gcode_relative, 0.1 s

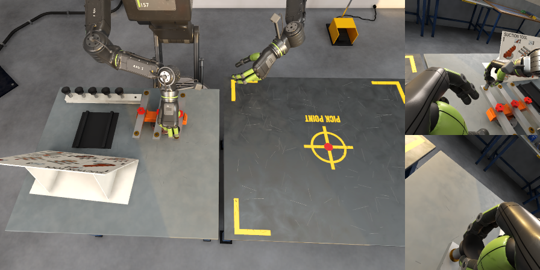R 578 104 140, 5 -1 -100, 100 -3 6, 21, tips 15 29 124, 24 64 126, 6 64 124, -11 43 56, -22 42 51. L 406 336 293, -13 -81 -57, -99 16 0, 44, tips 15 -17 124, 24 -76 125, 7 -76 125, -10 -40 66, -21 -39 60. Base. Camera 1013 252 965, -45 -4 -89, -4 100 -3

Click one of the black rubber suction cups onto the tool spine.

T1 G91 G1 X-0.1 Y0.2 Z-2.1 A0.0 B0.0 C0.0 S5.7
T2 G91 G1 X0.0 Y0.0 Z0.0 A0.0 B0.0 C0.0 S44.1
